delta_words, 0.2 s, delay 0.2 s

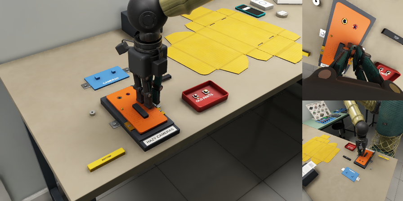R -2 488 597, 1 100 0, 72 -1 70, 14. Base. Camera 536, 1 64 77, 100 -1 0

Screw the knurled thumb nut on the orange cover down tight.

R right 4 up 1 away 8 ccw 31 open 15 B500500500
